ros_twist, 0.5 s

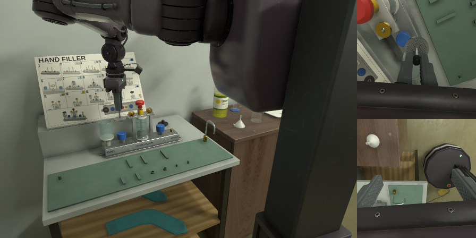R 420 -331 362, -1 0 -100, -96 -26 1, 110. L 505 333 214, 0 0 -100, -93 36 0, 11. Camera -404 382 531, 88 -28 -39, -31 -95 1

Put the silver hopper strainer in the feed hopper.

right_twist: {linear: {x: 0.000, y: 0.001, z: 0.000}, angular: {x: 0.00, y: 0.00, z: 0.00}}
right_gripper: {position: 0.110}
left_twist: {linear: {x: 0.051, y: 0.107, z: -0.005}, angular: {x: 0.00, y: 0.00, z: 0.00}}
left_gripper: {position: 0.007}
